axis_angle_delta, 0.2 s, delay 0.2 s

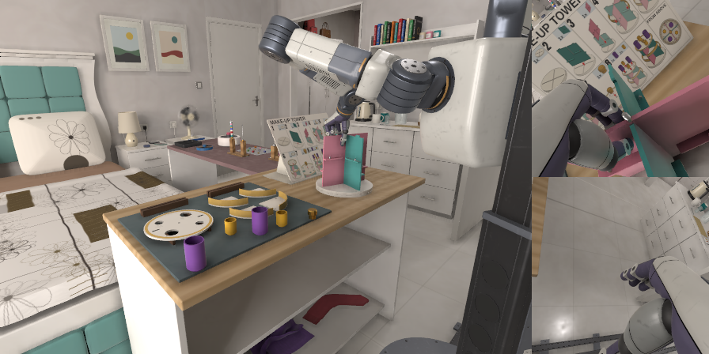R 370 -390 377, 0 0 -100, 100 0 0, 96, tips 15 -12 123, 21 106 124, 4 106 125, -13 107 122, -28 104 102. L 489 178 190, 6 -13 -99, -98 -19 -3, 1, tips 14 -37 124, 23 -53 125, 6 -53 125, -10 -43 56, -22 -41 51. Base. Camera -580 678 403, 94 -18 -29, -19 -98 -3

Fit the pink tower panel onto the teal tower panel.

right position: 0.0 0.0 0.0
left position: 0.0 0.0 -0.2; rotation: -0.70 -0.63 -0.34 0.1; gripper: 0.6; thumb: 0.0 0.4 0.0; index: 0.0 -0.3 0.0; middle: 0.0 -0.4 0.0; ring: 0.0 0.0 0.0; little: 0.1 0.1 0.1
